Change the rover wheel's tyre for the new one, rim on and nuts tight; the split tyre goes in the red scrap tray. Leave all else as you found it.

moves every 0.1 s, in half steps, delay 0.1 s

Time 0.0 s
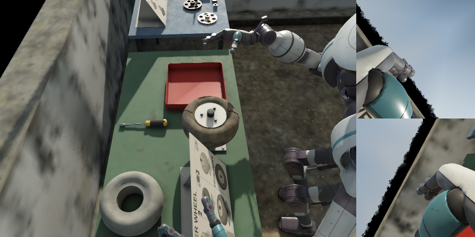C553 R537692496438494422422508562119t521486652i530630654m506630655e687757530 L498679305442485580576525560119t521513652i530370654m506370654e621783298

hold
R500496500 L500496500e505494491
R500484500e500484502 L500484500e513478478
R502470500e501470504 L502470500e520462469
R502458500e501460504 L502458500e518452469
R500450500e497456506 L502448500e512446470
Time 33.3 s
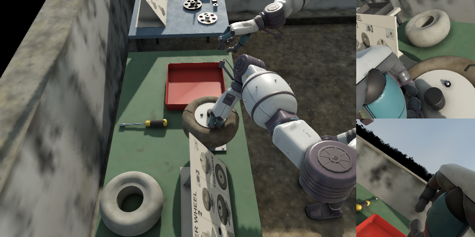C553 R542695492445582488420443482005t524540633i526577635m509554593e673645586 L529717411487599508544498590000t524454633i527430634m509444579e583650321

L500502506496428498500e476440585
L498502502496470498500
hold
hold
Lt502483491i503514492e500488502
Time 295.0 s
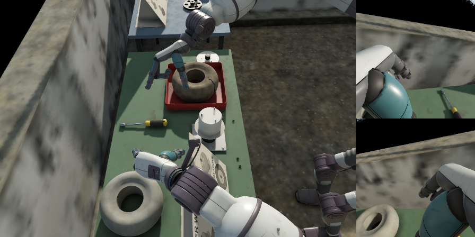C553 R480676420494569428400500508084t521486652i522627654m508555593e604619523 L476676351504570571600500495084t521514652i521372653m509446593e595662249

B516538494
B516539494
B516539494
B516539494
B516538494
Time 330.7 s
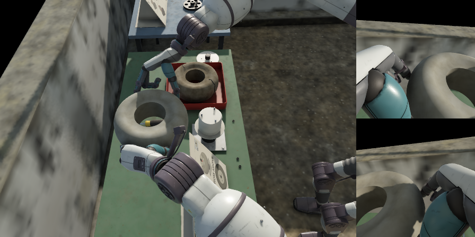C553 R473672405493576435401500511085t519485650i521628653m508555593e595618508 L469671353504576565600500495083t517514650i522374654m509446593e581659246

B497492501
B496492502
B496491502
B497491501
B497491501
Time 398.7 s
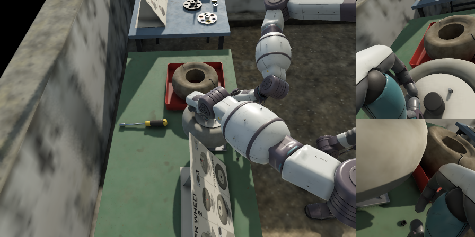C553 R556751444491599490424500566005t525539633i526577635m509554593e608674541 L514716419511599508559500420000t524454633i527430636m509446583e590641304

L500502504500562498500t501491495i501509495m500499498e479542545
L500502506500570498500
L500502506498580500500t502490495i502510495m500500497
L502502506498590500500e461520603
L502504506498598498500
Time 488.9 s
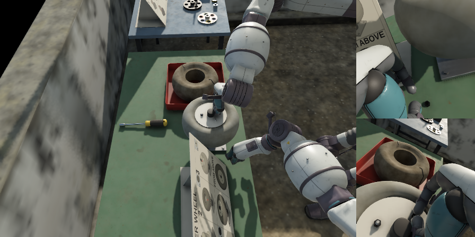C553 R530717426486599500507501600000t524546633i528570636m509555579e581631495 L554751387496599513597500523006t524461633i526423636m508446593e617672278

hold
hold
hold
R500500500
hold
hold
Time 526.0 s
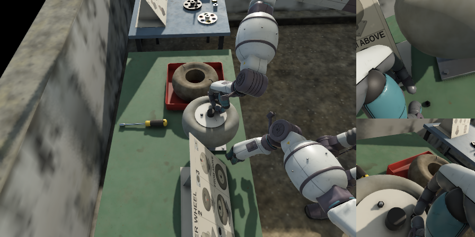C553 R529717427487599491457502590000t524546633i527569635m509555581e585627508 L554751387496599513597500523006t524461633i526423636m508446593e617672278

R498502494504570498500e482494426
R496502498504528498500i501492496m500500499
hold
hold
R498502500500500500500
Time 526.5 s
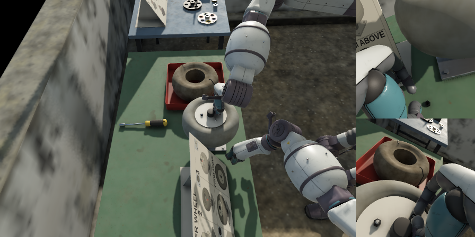C553 R530717426486599500507501600000t524546633i527569635m509556579e581628494 L554751387496599513597500523006t524461633i526423636m508446593e617672278

hold
hold
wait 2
Rt501505498i501496498e500492496
R496502502500492500500t500499500i500499500e502478498
R496502504500456500500i500501500e509470524
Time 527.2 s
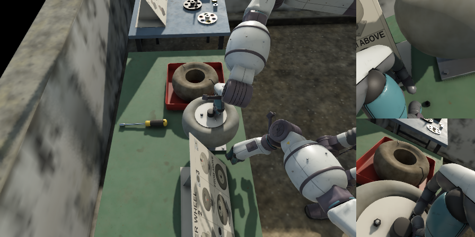C553 R530717426486599500506501600000t524546633i527570635m509556579e581628494 L554751387496599513597500523006t524461633i526423636m508446593e617672278

R496502508500416500500e520462559
R496502508498398502500t500499500i500502500e528458579
R496500508498394502500t500498500i500502500e535462591
R498500506498394500500t500497500i499503500e543472603
R496500506498394502500e549482609
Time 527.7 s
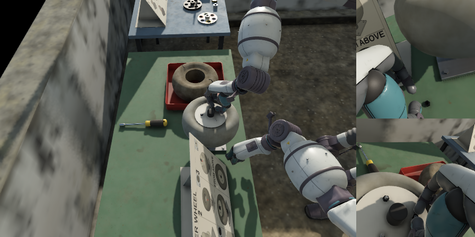C553 R529718427491599491431500573000t523544633i527572635m509556579e586618509 L554751387497599514597500523006t524461633i526423636m508446593e617672278

R494500504496394502500m500500501e553490607
R494498502496396500500m500499503e551494593
R496500502496406500500t500501500m500499506e542494569
R494498500494418500500m500499506
R496500500494432500500m500500506e521484525
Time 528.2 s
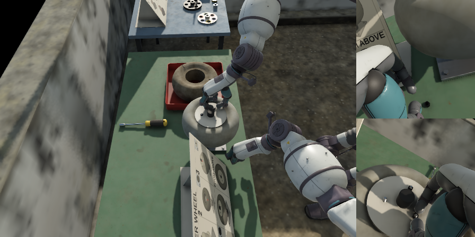C553 R528718427502599488401501487001t524542633i527574635m509554583e598614531 L554752387497599513597500523006t524461633i526423636m508446593e617672278

R496498500494462502500
hold
Rm500500503
hold
Rm499500503
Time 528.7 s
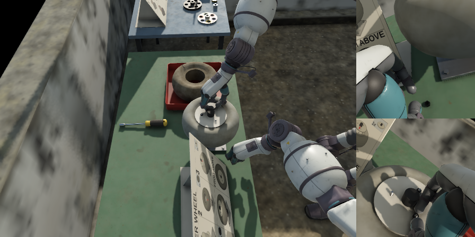C553 R528718427505599486407500464001t524543633i527574635m509554589e601612534 L554752387497599513597500523006t524461633i526423636m508446593e617672278

Rm499500503
Rt500504500i500496500
Rt500505500i500495500e500510504
R498500498i501495500e500520508
Rt500504500i500500499e500520508
Rt500500499i500499499
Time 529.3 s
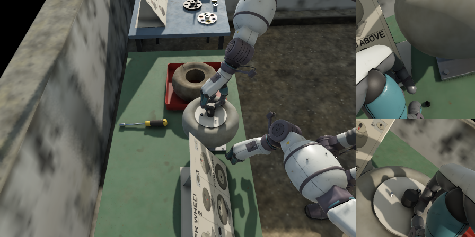C553 R527717427505599486407500464000t524546633i527571636m508554592e601614535 L554752387497599513597500523006t524461633i526423636m508446593e617672278

R500502500502502500500t501502498i501496498m500500498
R500502500m500500497
Rm501500496
Rt501504498m501500496
R502502500500502500500i500496498m500500496e500510504
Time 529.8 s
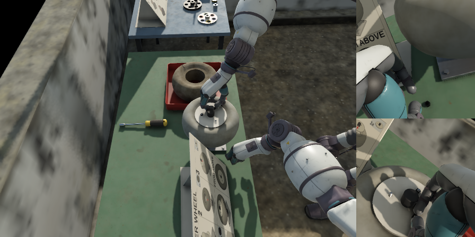C553 R527718427505599487406500465000t524546633i528571635m509554589e601615536 L554752387497599513597500523006t524461633i526423636m508446593e617672278

R504502500500526498500t501505498i501495498m500500497e498542514
R506502500500560498500m500500497
R506502500500582500500t501506497i501494497m500500497
R506502498502596500500i501493497e460522443
R506502498504604500500t501507497i501493497m500501498e450514419
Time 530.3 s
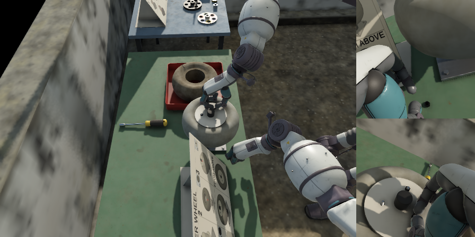C553 R528717427499599485401501512000t525547633i527571635m509554584e599623535 L554751387496599513597500523006t524461633i526423636m508446593e617672278

R506502496504606500500t501508496i501492496m500501498e445512399
R506502496504606500500m500501498e447516391
R504502494504608500500t501509495i501492496m500500498e453510389
R502502494504608498500e459516391
R502502492504606498500t501510495m500500498e465528397
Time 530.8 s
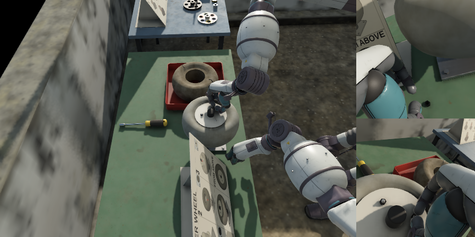C553 R529717427487599492457502590000t524546633i527570635m509555581e586627511 L554751387496599513597500523006t524461633i526423636m508446593e617672278

R500502494504590498500e476508413
R500502496504550498500
R498502500
hold
hold
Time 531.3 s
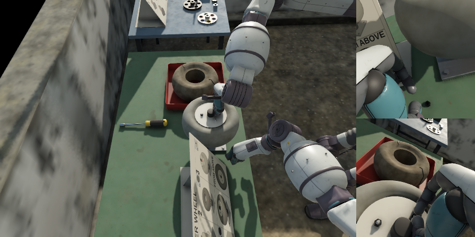C553 R530717426486599500507500600000t524546633i527570635m509556579e581629494 L554751387496599513597500523006t524461633i526423636m508446593e617672278

Rt501506497i501495498e500488494
R498502502500492500500t500501500i500499500e502476498
R496502506500456500500t500499500i500501500e509468524
R496502508498416500500e520460559
R496502510498398500500t500499500i500502500e528458579
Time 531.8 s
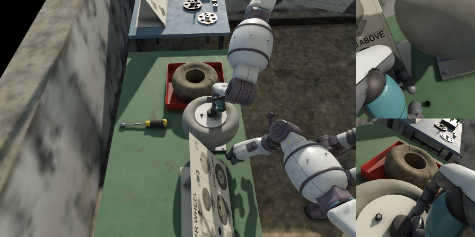C553 R529717426487599498484500599000t524546633i527570635m509556579e582624496 L554752387497599514597500523006t524461633i526423636m508446593e617672278

R496500508498394500500t500498500e537462591
R496502506498394502500t500498500i499503500e541476599
R496500504496394502500t500498500e547484603
R496500502496394500500m500500502
R494498502496394502500i500501500e551496593
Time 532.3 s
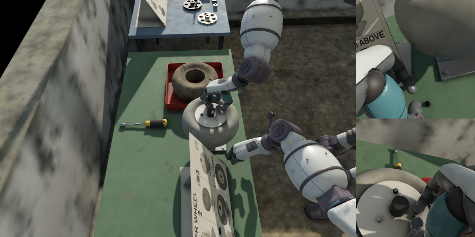C553 R528718427496599488408501540001t524543633i527574635m509556579e591616519 L554751387496599514597500523006t524461633i526423636m508446593e617672278

R494498502494406502500
R496500500494418500500e531488545
R496498500496432500500
R496498500496462500500
R496498500
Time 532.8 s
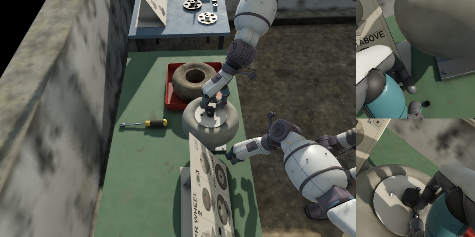C553 R528718427505599488406501466002t524542633i527574635m509556581e600612533 L554751387497599513597500523006t524461633i526423636m508446593e617672278

Rm500499504
R500500500498500500500
R500500500t500503500i500498500m500499511
Rt500505500i500495500
Rt500505500e502514510
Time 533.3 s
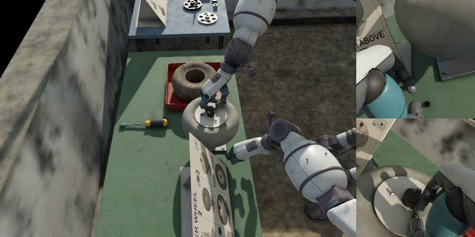C553 R527718427505599487407500464000t524544633i527573635m509554589e601612534 L554751387497599513597500523006t524461633i526423636m508446593e617672278

R500500500500502500500t500504500i500495500e502526514
Rt500499500i500499500e502522512
Rt501503498i501496498m500500499
Ri501496497m500500496
R500502500500502500500t501504498i501495498
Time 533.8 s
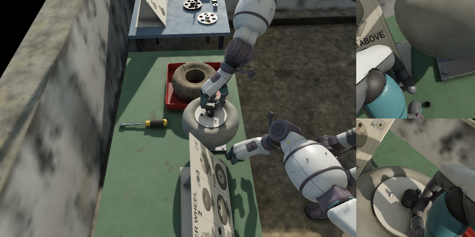C553 R527717427505599486406500465000t524546633i527571636m509554592e601616536 L554751387496599513597500523006t524461633i526423636m508446593e617672278

Rt501505498i501494498m500500496
Ri501494497m500500496
R502502500500510500500t500506497i501493497m500500496e500516506
R504502500502542500500e494546506 Le500500498
R506502502502572500500t500507496i501492496m500500497
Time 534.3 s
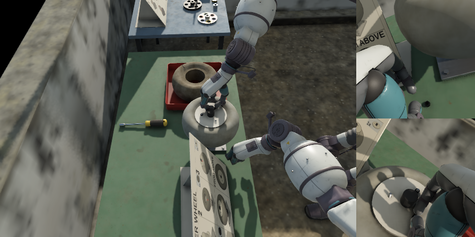C553 R527717427504599486404500472000t525546633i527570636m509554586e601617537 L554752387497599513597500523006t524461633i526423636m508446593e617672278

R506504502500590500500e469526459
R508504500500602500500t501508496i502492496m500500497
R506502498502606500500e448514411
R506502496504606498500t501509495i502491495m500501497e445514395
R504502494504606498500e447512383
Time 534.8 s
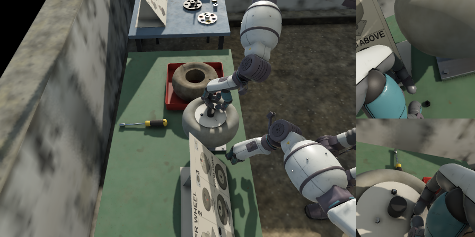C553 R528717427493599485413501550000t524546633i528570636m509554582e593626525 L554752387497599513597500523006t524461633i526423636m508446593e617672278

R502502494504608498500e455510387
R502502494504608498500t501510495m500501498
R500502492504604498500e469518399
R500502494504570498500e482490426
R498502498504528498500
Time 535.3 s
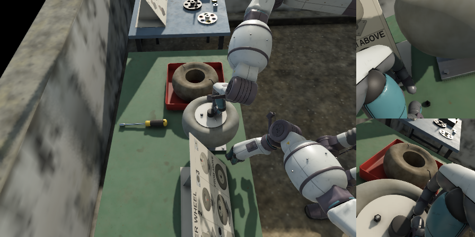C553 R530717426485599499501502600000t524546633i528569635m509556579e582630499 L554752387497599513597500523006t524461633i526423636m508446593e617672278

hold
hold
Rt502509496i501493497e500492496
R498502502500492500500t501504498i501497498e502480500
R496502504500456500500t500499500i500501500e509468524
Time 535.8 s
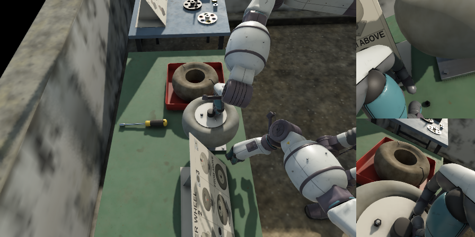C553 R530717426486599500506500600000t524546633i528569635m509556579e581628494 L554751387496599513597500523006t524461633i526423636m508446593e617672278

R496502508500418500500
R496502510500398500500t500498500i500501500e528460581
R496502508498394500500i500501500e537458593
R496500506498394500500t500498500i500503500e543468601
R494500504496392502500t500498500e549482607
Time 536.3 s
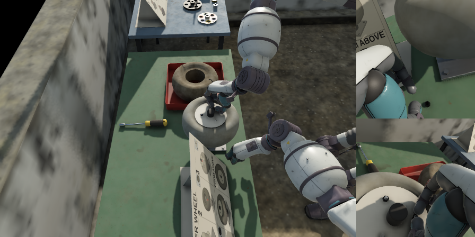C553 R529718427491599491432500573000t524544633i528571635m509556579e586618509 L554751387496599514597500523006t524461633i526423636m508446593e617672278

R494500502496392502500t500497500
R496498502496396502500t500498501e551496593
R496500502494406500500
R496500500494418500500e531482543
R494500500496432500500
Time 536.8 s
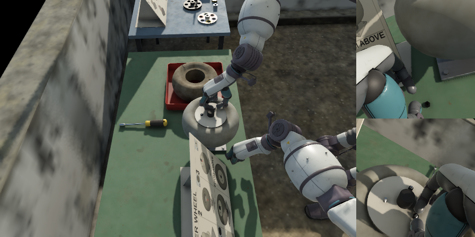C553 R528718427502599487401501487003t524542633i528573635m509556579e598615531 L554751387496599513597500523006t524461633i526423636m508446593e617672278

R494498500496462500500
Rt499500501
Rt500501500
R500500500
Rt500503499i499498500m500498514
